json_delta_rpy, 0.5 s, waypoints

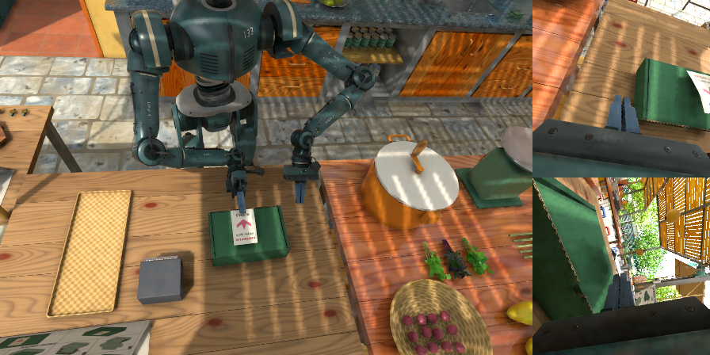R 487 -69 122, 97 -21 -7, 7 0 100, 0. L 515 130 127, 64 -19 -74, -25 -97 4, 3. Base. Camera 934 -288 1023, -49 31 -81, 38 92 12

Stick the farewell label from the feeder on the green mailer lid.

{"right": {"position": {"x": -0.1, "y": 0.5, "z": -24.8}, "rotation": {"roll": 1.4, "pitch": 6.0, "yaw": -0.3}}, "left": {"position": {"x": 17.0, "y": -79.1, "z": -8.2}, "rotation": {"roll": -2.1, "pitch": 19.2, "yaw": -1.2}, "grip": 0.00}, "base": {"forward": 0.1, "left": 0.0, "turn_left": 0.0}}
